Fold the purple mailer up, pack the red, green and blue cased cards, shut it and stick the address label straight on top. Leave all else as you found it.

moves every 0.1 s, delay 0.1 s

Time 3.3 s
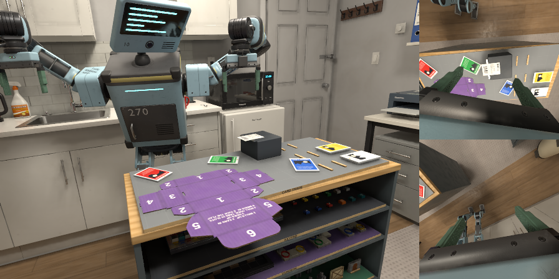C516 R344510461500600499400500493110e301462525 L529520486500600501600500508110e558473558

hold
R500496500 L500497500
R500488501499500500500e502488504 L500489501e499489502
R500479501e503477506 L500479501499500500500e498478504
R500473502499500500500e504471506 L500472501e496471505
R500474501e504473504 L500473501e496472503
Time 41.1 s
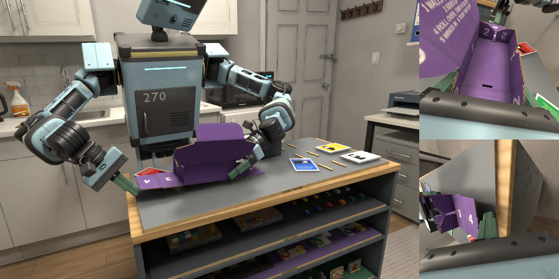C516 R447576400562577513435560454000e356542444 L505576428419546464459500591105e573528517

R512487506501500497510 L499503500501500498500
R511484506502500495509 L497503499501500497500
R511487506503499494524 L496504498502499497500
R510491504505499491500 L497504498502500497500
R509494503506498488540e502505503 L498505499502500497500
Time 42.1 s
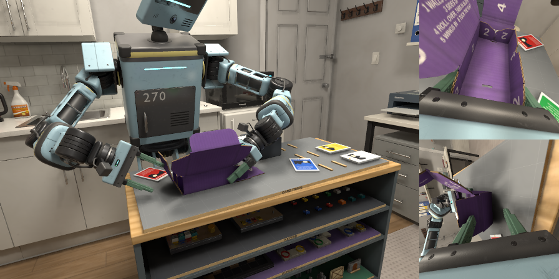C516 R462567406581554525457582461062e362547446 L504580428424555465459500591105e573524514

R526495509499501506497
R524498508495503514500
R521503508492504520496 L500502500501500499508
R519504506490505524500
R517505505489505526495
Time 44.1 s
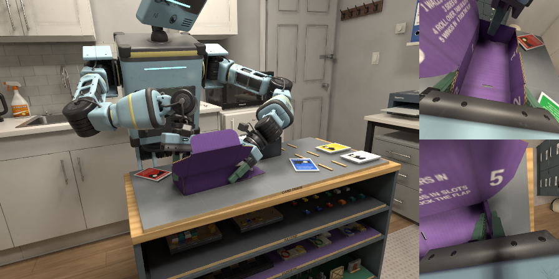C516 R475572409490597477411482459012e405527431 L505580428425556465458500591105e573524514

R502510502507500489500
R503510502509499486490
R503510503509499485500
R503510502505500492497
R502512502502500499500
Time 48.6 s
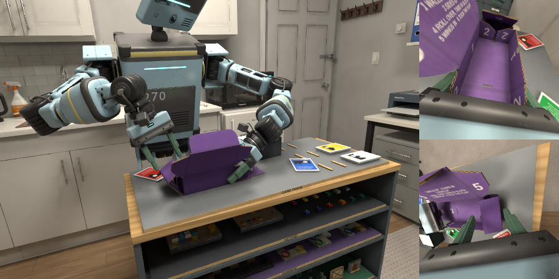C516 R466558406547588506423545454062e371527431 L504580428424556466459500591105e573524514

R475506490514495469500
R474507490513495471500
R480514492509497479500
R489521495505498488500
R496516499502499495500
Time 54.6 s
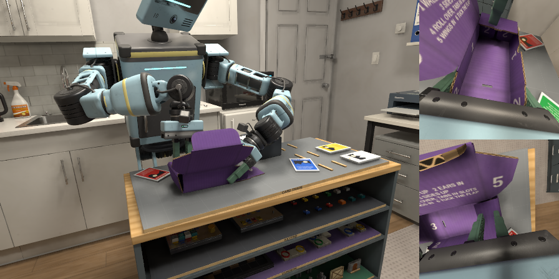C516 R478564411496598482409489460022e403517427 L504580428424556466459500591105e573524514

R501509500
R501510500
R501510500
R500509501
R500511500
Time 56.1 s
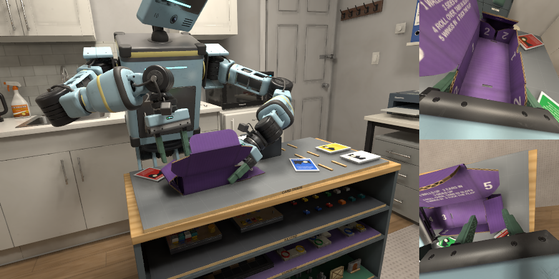C516 R471557408526597495413521455062e384520427 L504580428424556466459500591105e573524514

R478507491514494469500
R478506491514494469500
R475506491514495469500
R474507490513495471500
R480514492508497479500
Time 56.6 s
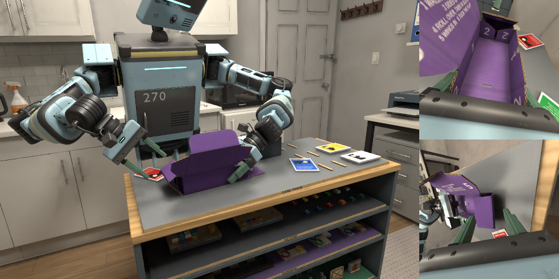C516 R458560404573566520445573459062e357534439 L504580428424556466459500591105e573524514

R489520495504498487500
R496515499
R499506500
hold
R500501501501500500500
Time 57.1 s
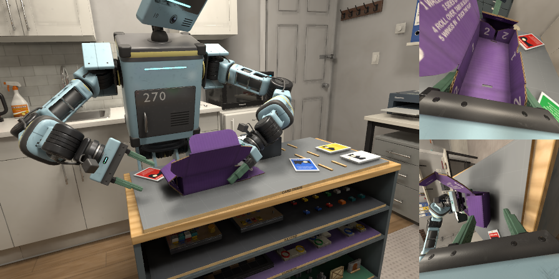C516 R454565402579556523455580460062e355539443 L504580428424556466459500591105e573524514

hold
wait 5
R500499500
hold
R500500500
hold
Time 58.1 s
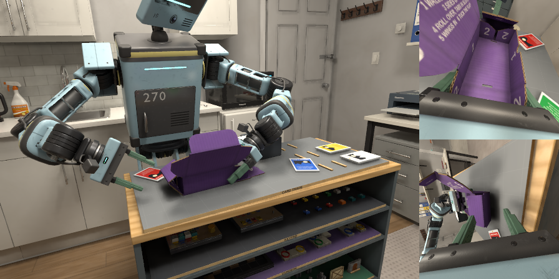C516 R454565402580556523455580461062e355539443 L504580428424556466459500591105e573524514

R504504502
R511509506
R518510510e508503499
R521507511
R523501511499501502500
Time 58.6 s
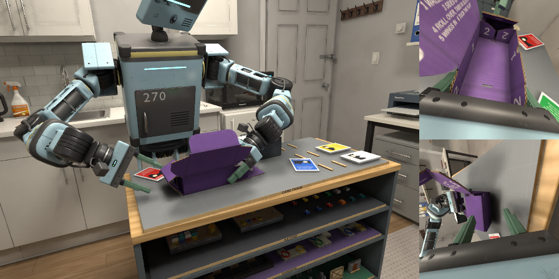C516 R461568406580556523455580461062e359540442 L504580428424556466459500591105e572524514

R523498512498501504500
R523495511495502508496
R523496511493503513500
R522497509492504518497
R520500504492505523500
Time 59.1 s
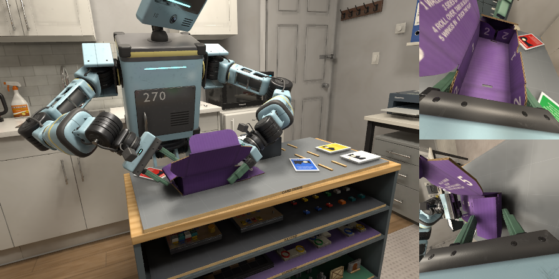C516 R474567411568572515439567457055e368536437 L504580428424556466459500591105e572524514

R516502500492505527495
R511504499490505528500
R507505500488505527495
R503507501488505526500
R499508500488504524495
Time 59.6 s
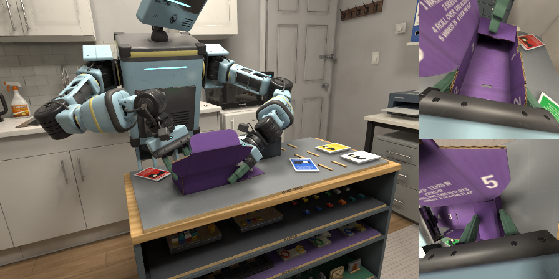C516 R479569411530595497414526456045e386528429 L504580428424556465458500591105e573524514

R497508500489504522500
R496508500491503519491
R495508499493503516500
R495508499495502512490
R494507499496501508490e510496501
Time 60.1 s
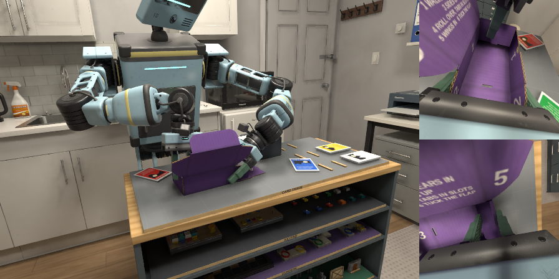C516 R476572410491597479409484462024e405521429 L505580428425556466458500591105e573524514

R496508500498499505490
R496507499500497502490
R498508500502497499492
R499507500503498497500
R500507501504499495500
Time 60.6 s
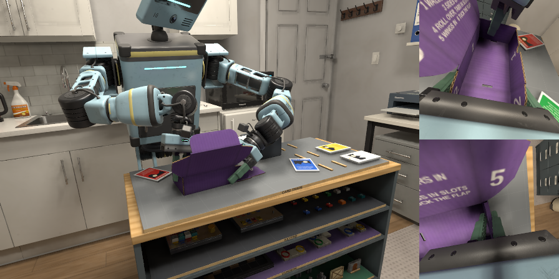C516 R475573409490597477410481460013e404520428 L505580428425556466458500591105e573524514

R501507501506500491500
R501507501508500488500
R502507502508499485500
R502507501507499488496
R501507501504500495500
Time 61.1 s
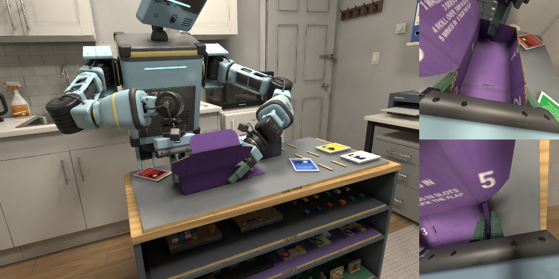C516 R475574410511599487409504459010e394524428 L505580428425556466458500591105e573524514

R500508501500500501500
R500512501499500504500
R500514501499499504500
hold
R500513501
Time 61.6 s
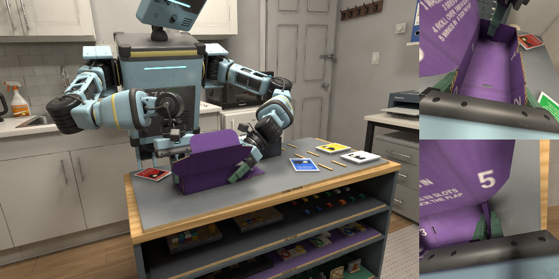C516 R475574409507598484409500459009e396524428 L505580428425556465458500591105e572524514

hold
hold
R498512501499500506500
R497512500496500511500
R497512500495500514500
R496511500495500514500
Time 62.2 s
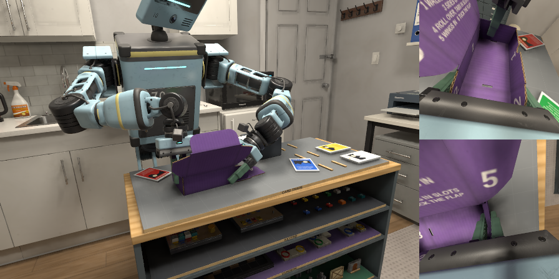C516 R475575409498598480409490459011e401523428 L505580428425556465458500591105e572524514

R496511500496500513500
R496510500496500512500
R496510500
hold
hold
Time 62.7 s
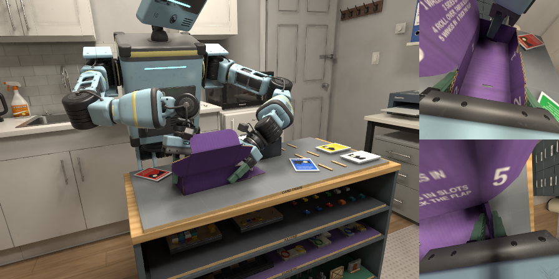C516 R474575409485595474411475461016e406521429 L505580428425556465458500591105e573524514

R499506501504499496497e491501497
R501502501505499488500
R503501498496498483492
R504500494484497481500
R504500493479497484500
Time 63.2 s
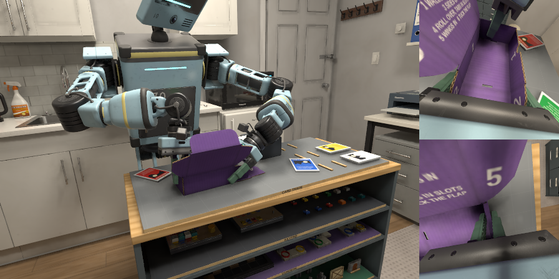C516 R475574408504596471409492459011e395524428 L505580428425556466458500591106e573524514

R502502495486499492504
hold
hold
hold
R501500498492500496500 L500500500
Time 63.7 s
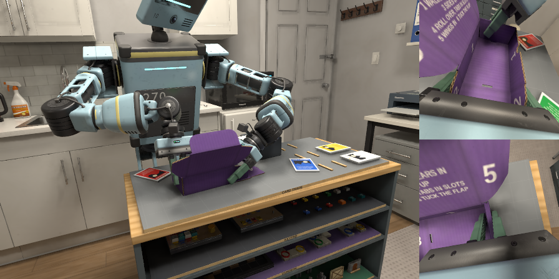C516 R476574407515589456409495459015e392525428 L504580428424556466458500591105e573524514

R502500495484499492494
R503501493478499490500
R503501492476498490500
R502504495483499494500
R501507497493500498500
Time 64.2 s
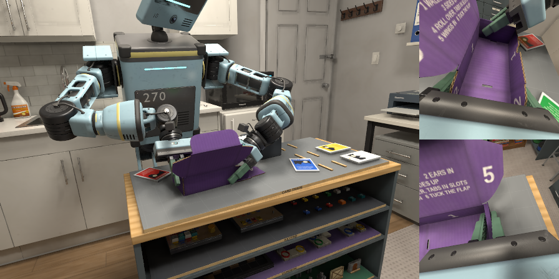C516 R477574405527568431409494458011e387530430 L505580427425556465458500591106e573524514

R500510498
R500513499
R499515499
R499515499e503503501
R499514499
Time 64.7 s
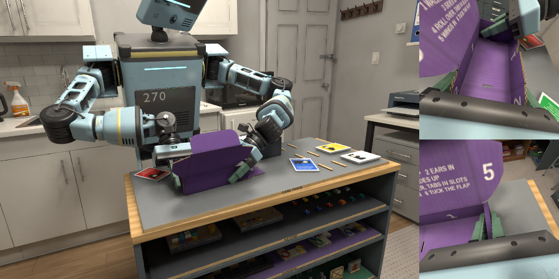C516 R477576404529565430409494458012e387531431 L505580427425556465458500591105e573524514

hold
hold
hold
R499513499498501502500
R499515499498501503500
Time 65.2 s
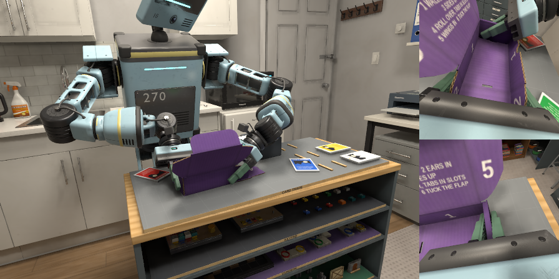C516 R477576404528566430409494458012e387531430 L505580428425556465458500591105e573524514

R499515499
hold
hold
R499510499498501501508
R500506499499501500500
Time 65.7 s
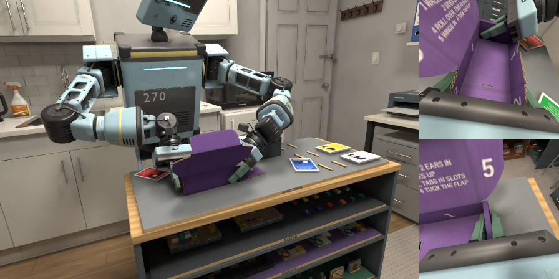C516 R477577404527566430409493458012e387531430 L505580428425556465458500591105e573524514

R500500499499501498500
R501494500500501496500
R499491503502501496500
R498490507503501497500
R498494506502500499500
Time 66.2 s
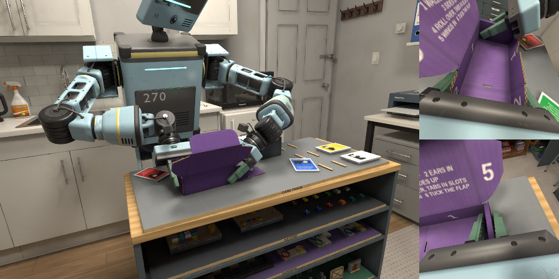C516 R477574405530567432409499459020e385531430 L504580428424556466459500591105e573524514

hold
hold
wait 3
R500501500
R500502499
hold
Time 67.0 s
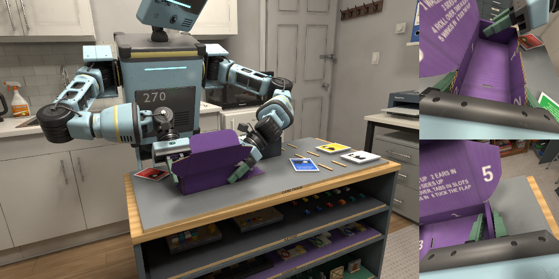C516 R477573406530568433409500459020e385531430 L504580428424556466459500591105e573524514

hold
hold
R494502512503500501500e497498499
R489503522506500502487
R491502517
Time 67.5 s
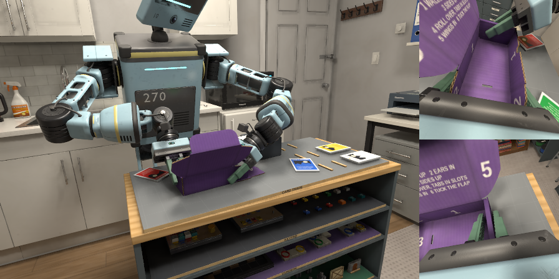C516 R475574411529571436409500459013e384530430 L504580428424556466459500591105e573524514

R497501507
hold
L501500498500498500510
R501501501501499500497
hold
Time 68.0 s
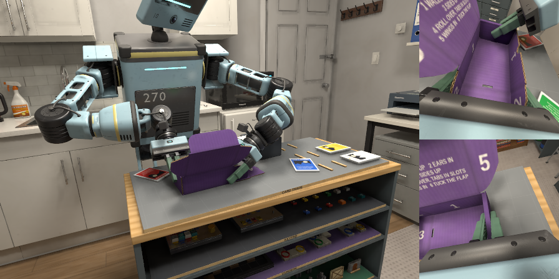C516 R474574412529572437409500459009e383531430 L504580428424556466459500591110e573524514

R500501501
hold
L501500500
R499501500
R497501499 L503499501499500501500
R495501498 L505498502499500502500
R492501496 L507497503499500503500
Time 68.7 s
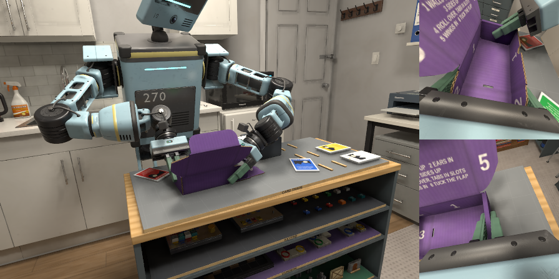C516 R473574412529572437409501459009e382531430 L505580428424555465459500591110e573525515

R490501495 L509496504498500503500
R488501494 L510496505498500504500
R488501494 L509496505498500504500
R490501495 L508497503498500503500
R493501496 L505498502498500502470
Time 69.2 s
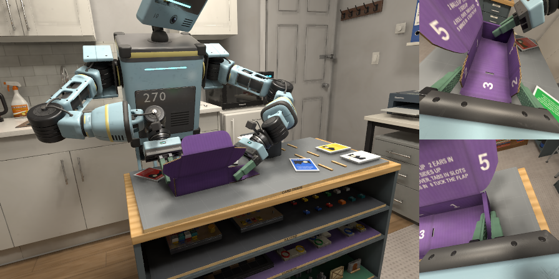C516 R468574410529572437409501458009e376530431 L510578430421549464458500591110e575527520

hold
L499500500500500501460
L496500497500500500490
L494500497500500500490
L492500496500500500490
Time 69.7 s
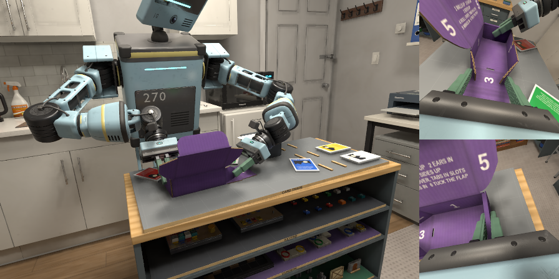C516 R467574409529572437409501459009e375530431 L510577430420547463458500591077e575528520

L490500495500500500490
L488500494500500500490
L487500494500500500465
L486500494
L486500493
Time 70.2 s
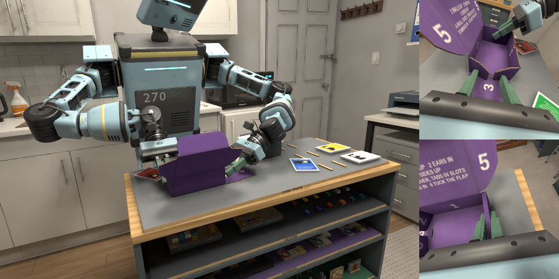C516 R467574409529572437409501459009e375530431 L505577428420547463458500591041e573528518

L487500493
L487500493500500500517
L488501494
L491501495500500500533
L493500496
